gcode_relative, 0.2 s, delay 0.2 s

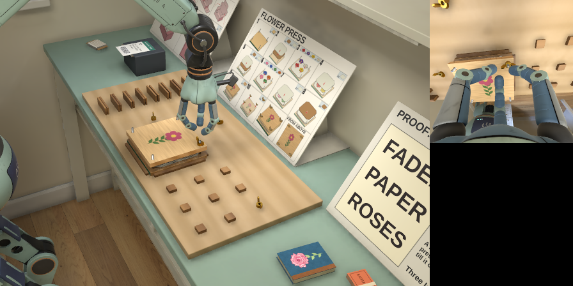R 527 -94 907, 0 1 -100, -47 -88 -1, 19, tips 0 -18 146, 15 15 147, -13 2 144. Base. Camera 161 -1090 1632, 31 75 -59, 93 -36 3

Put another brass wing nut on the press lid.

G91 G1 X-19.0 Y50.2 Z-2.1 A-0.1 B-0.1 C18.4 S12.5
M100 (thumb) 0.0 1.4 -1.2
M100 (index) -2.8 -1.6 -2.1
M100 (middle) 4.1 -2.0 -2.5
